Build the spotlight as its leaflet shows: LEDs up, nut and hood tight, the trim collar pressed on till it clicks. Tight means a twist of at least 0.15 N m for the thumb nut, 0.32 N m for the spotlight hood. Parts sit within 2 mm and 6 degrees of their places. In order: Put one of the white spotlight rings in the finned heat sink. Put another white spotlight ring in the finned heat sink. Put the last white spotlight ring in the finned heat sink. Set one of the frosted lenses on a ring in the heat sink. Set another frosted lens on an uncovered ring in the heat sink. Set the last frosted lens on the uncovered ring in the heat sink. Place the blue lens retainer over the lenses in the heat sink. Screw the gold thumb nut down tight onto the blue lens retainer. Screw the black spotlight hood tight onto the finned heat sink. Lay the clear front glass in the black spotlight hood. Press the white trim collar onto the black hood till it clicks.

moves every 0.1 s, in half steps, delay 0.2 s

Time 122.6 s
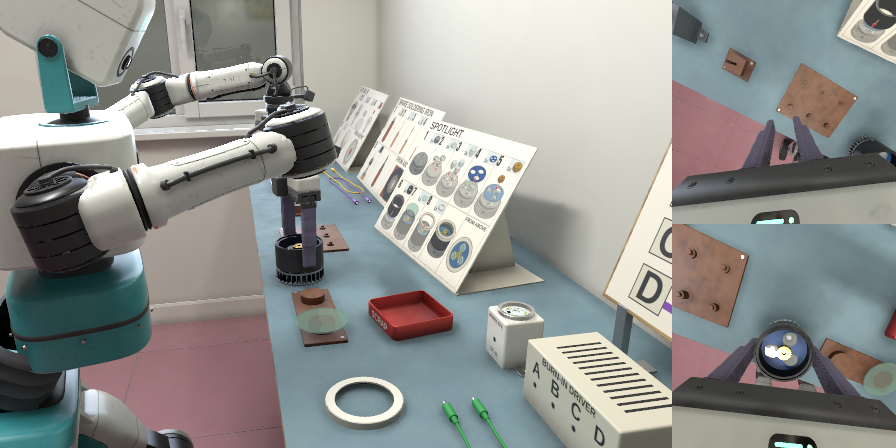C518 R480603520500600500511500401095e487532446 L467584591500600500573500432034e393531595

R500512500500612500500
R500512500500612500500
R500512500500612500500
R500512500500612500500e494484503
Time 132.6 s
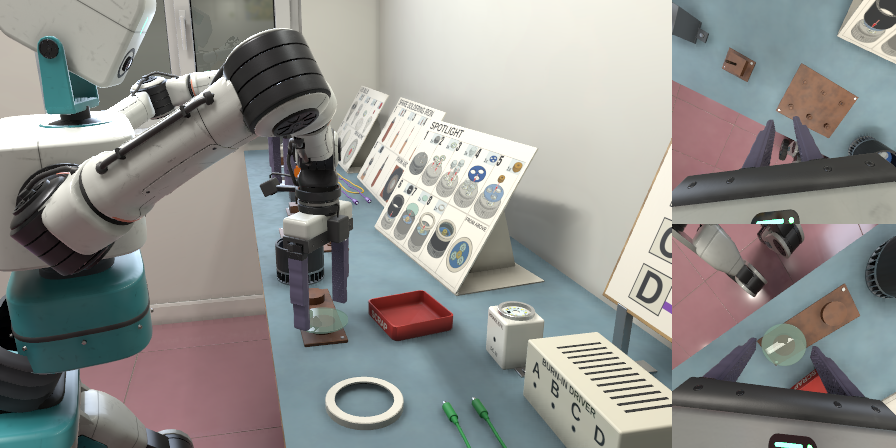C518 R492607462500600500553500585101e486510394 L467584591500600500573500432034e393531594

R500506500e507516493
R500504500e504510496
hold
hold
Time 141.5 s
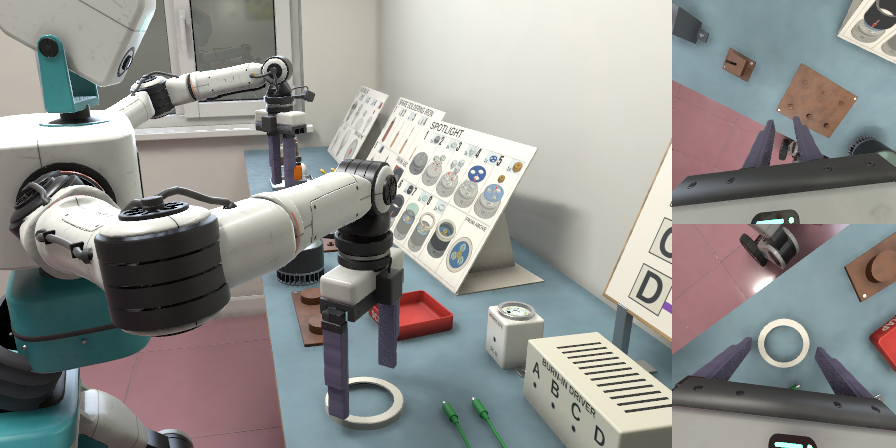C518 R507609412500600500553500585118e468539348 L467584591500600500573500432034e393531595

R500514500
R500510500
R500508500
hold
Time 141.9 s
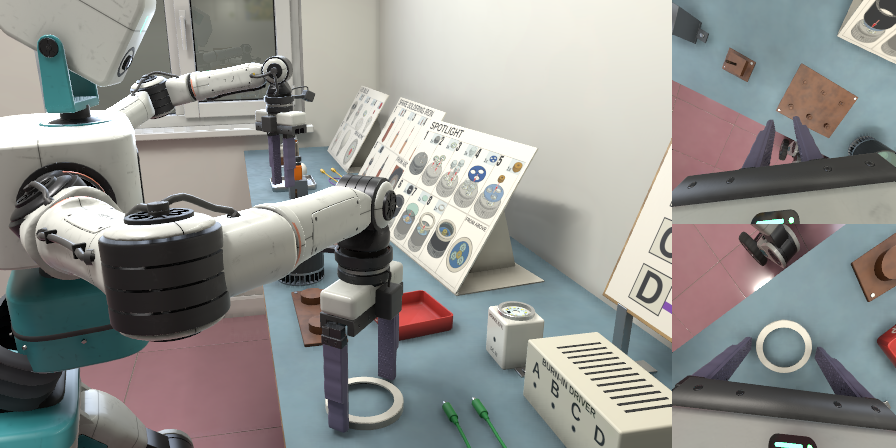C518 R507613412500600500553500585118e468539348 L467584591500600500573500432034e393530595

hold
R500498500500500500471
hold
hold
hold
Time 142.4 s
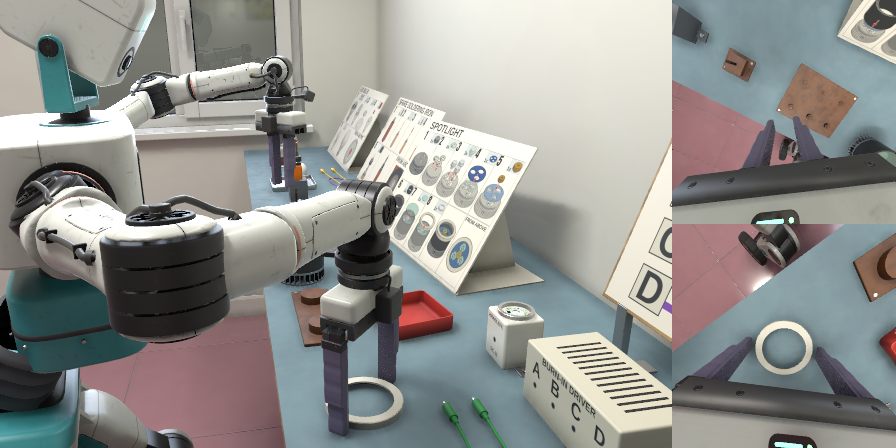C518 R507613412500600500553500585118e468539348 L467584591500600500573500432034e393530595

hold
hold
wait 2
R500486500
R500468503
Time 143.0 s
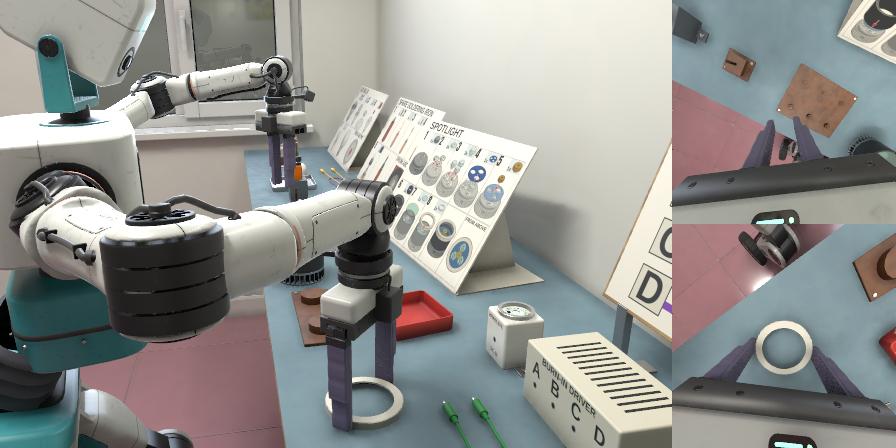C518 R507613412500600500553500585101e468539348 L467584591500600500573500432034e393530595

R497440511
R495416524
R489410549e525452532
R483422575e537440550
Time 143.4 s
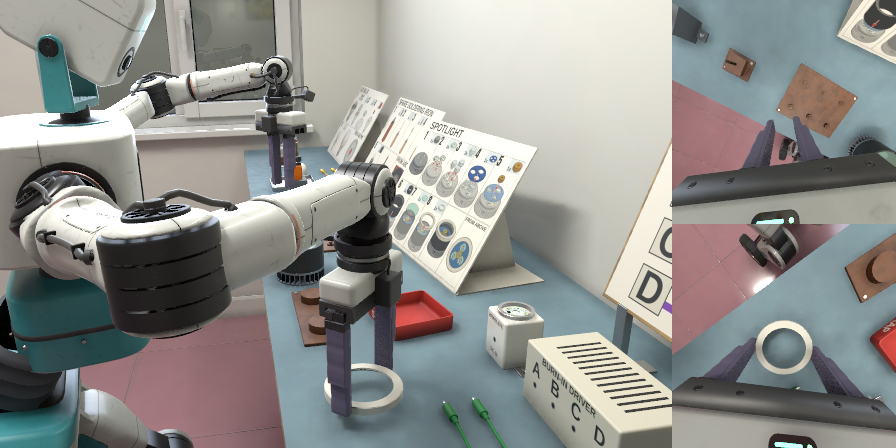C518 R507603414500600500553500585101e469536350 L467584591500600500573500432034e393530595

R478444598e545436568
R473468611e548442579
R473486617e545450587
R473496617
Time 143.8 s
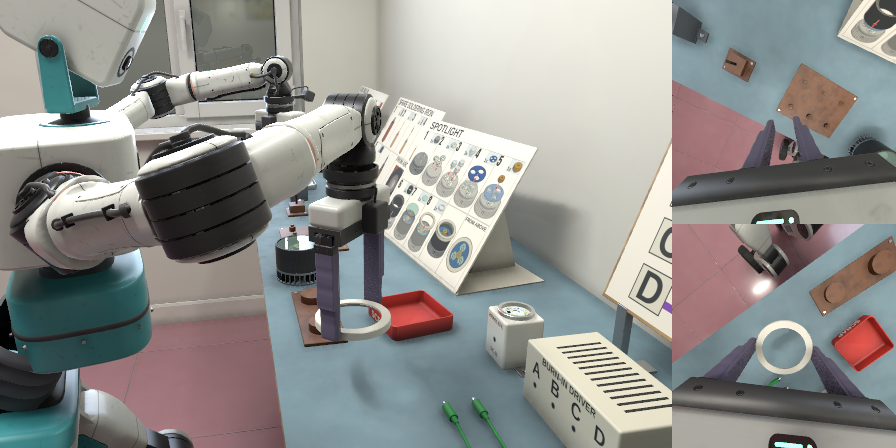C518 R502588432500600499553501585101e478522364 L467584591500600500573500432034e393531594

R474500618
R473502620
R473502620
R473502620e514480611
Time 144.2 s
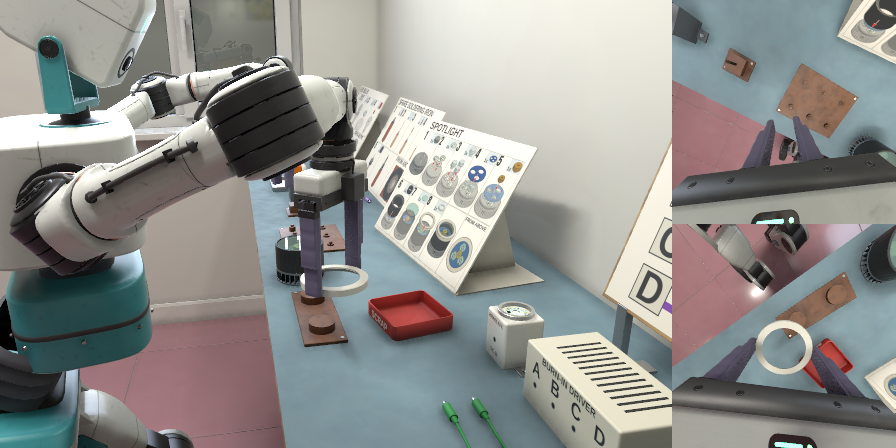C518 R496587458500600499553501585101e487514387 L467584591500600500573500432034e393531594

R473502620e506484613
R473500620
R474500618
R476502620
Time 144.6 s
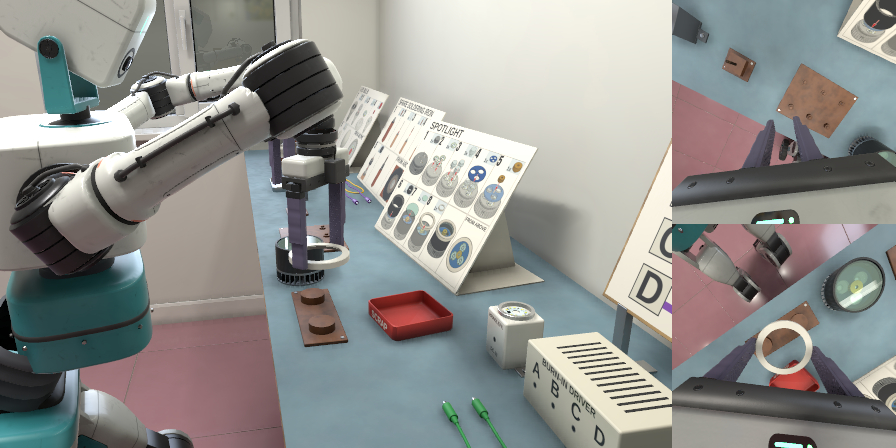C518 R489587487500600499553501585101e488511414 L467584591500600500573500432034e393531594

R476504617
R476504608
R481510582
R487516553
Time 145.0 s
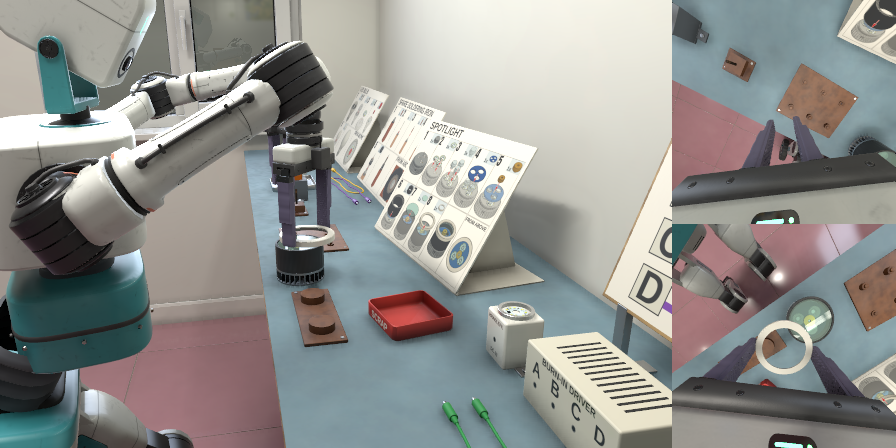C518 R483587510499600499553501585101e483514439 L467584591500600500573500432034e393531594

R492518527
R496516510
R500512503
R500508500
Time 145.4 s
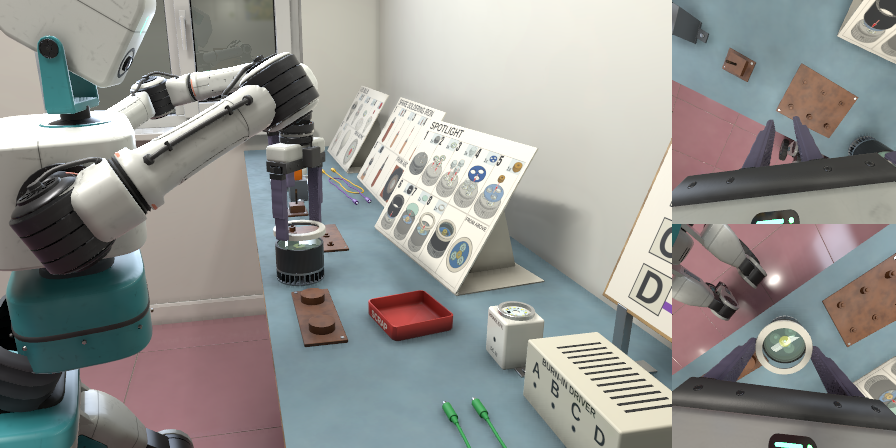C518 R480591520500600500553500585101e481516446 L467584591500600500573500432034e393531594

hold
R500500500
hold
hold
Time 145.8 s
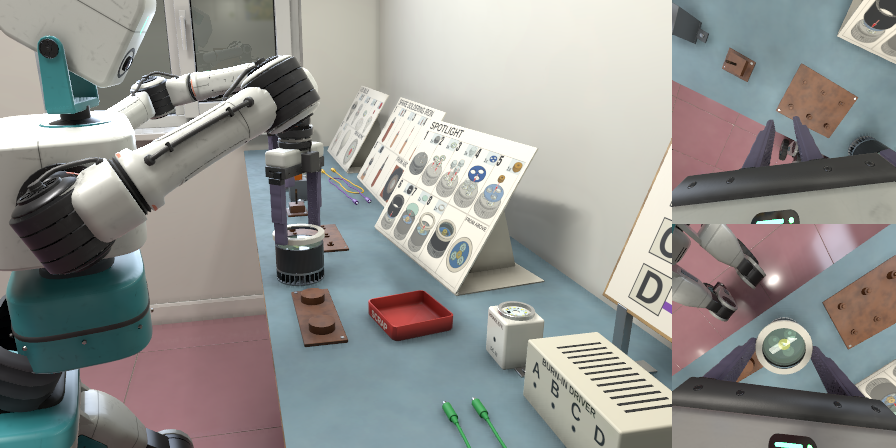C518 R480592520500600500553500585101e481517446 L467584591500600500573500432034e393531594

R499504501496500493500
R497506503492500486500
R497508503492500486500
R499508501493500490500
R500508500496500493500
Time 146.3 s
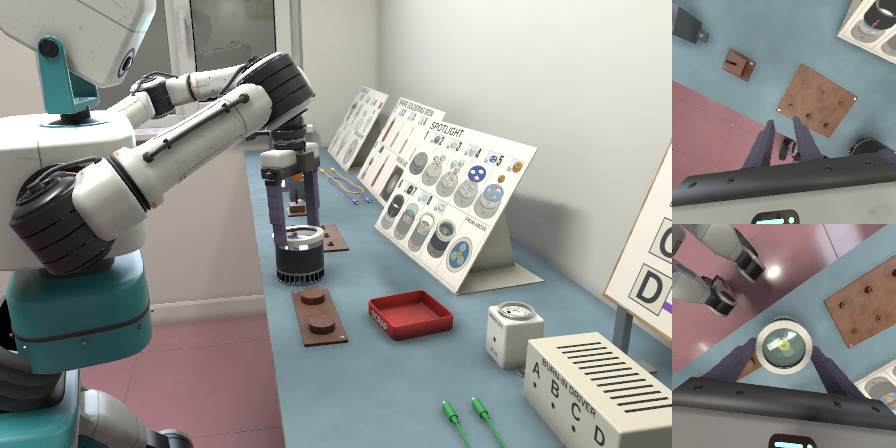C518 R479593521508600496553500585101e478515449 L467584591500600500573500432034e393531594

R500508500
R501506499500500500500
R506502497
R506500497
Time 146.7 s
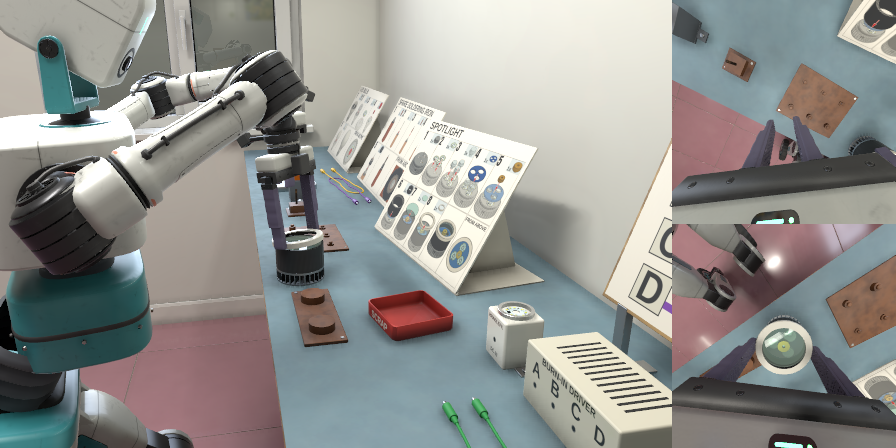C518 R479595521511599494553500585101e477515451 L467584591500600500573500432034e393531594

R503500497
R503502497501500501500
R503502497503500506500
R503504497504500507500
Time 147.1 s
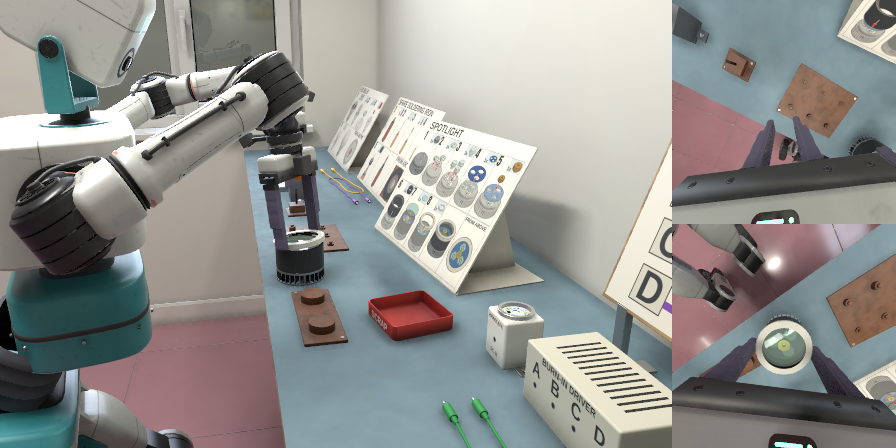C518 R480595520510599494553500585101e478516450 L467584591500600500573500432034e393531594

R503504500505500509500
R503504500505500509500
R503504500505500509500
R503506500504500504500
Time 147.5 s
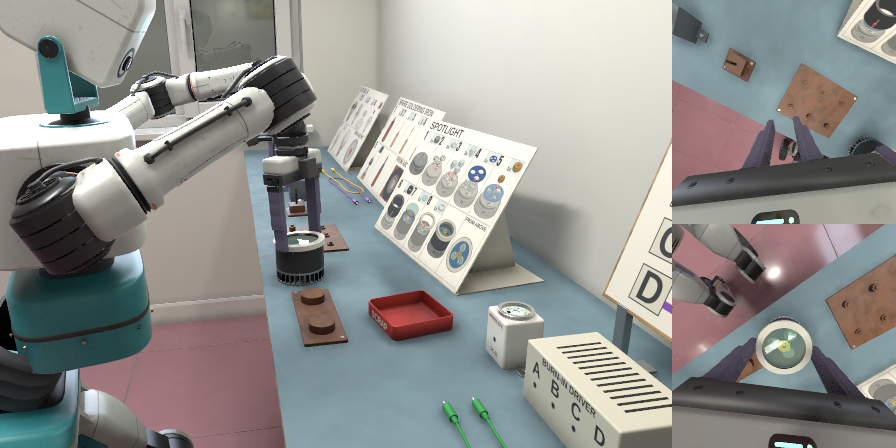C518 R480596520501600499553500585101e481518447 L467584591500600500573500432034e393531594

R500506500501500501500
hold
hold
R500506500
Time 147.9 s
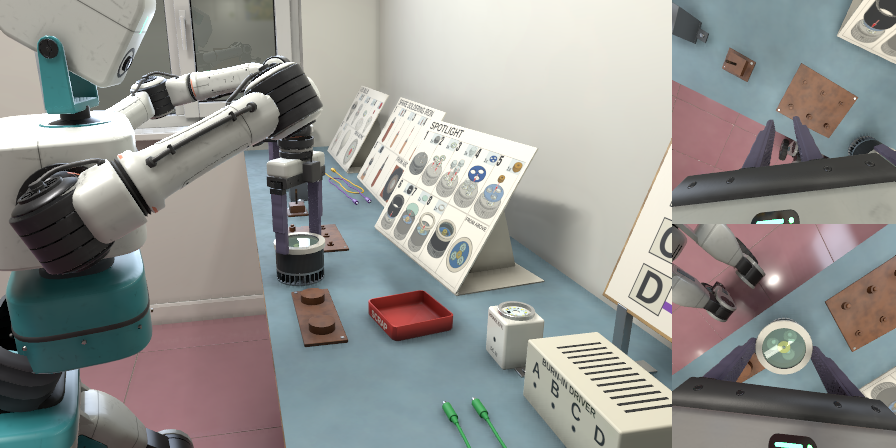C518 R480597520500600500553500585101e482519446 L467584591500600500573500432034e393531594

R500510500
R500514500
R500518500
R500522500
R500524500
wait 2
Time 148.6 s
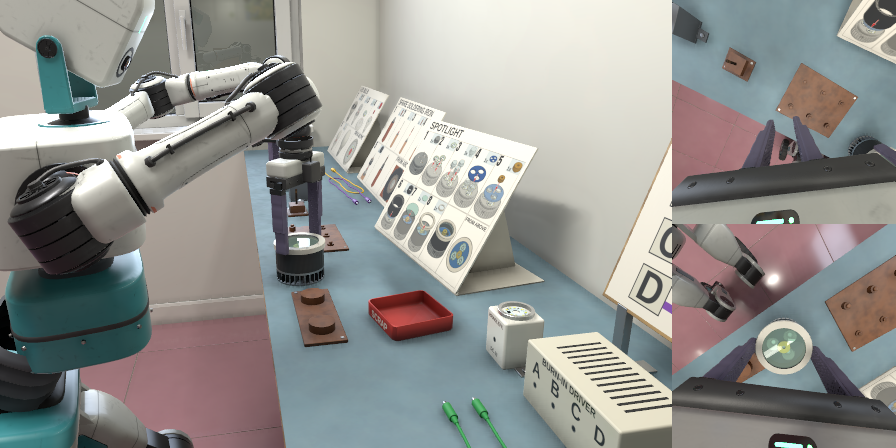C518 R480597520500600500553500585101e482519446 L467584590500600500573500432034e393531594

hold
R500516500
R500508500
R500502500
R500496500
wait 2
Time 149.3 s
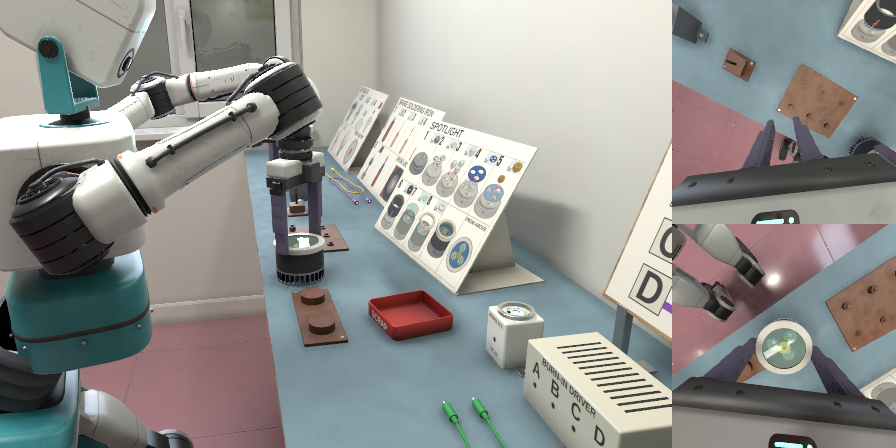C518 R480597520500600500553500585101e482519446 L467584591500600500573500432034e393531594

R500500500
hold
hold
hold
hold
R500500500500500500511
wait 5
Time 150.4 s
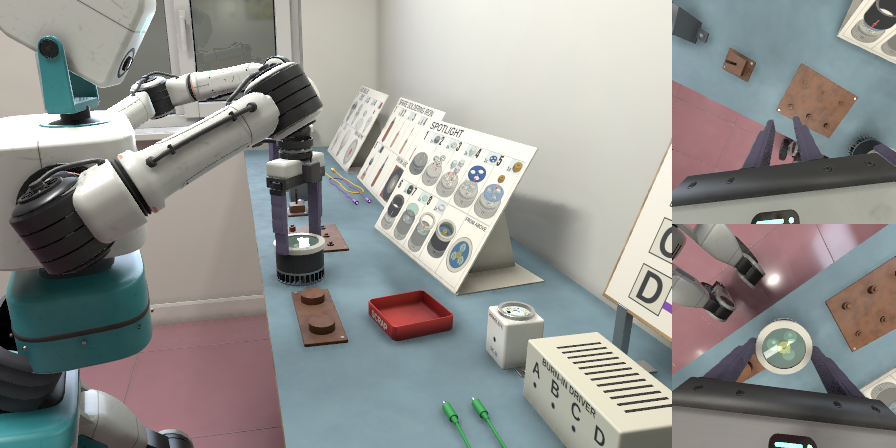C518 R480597520500600500553500585112e482519446 L467584591500600500573500432034e393531594

hold
hold
R500486500500500500508
R500470497
R505452476
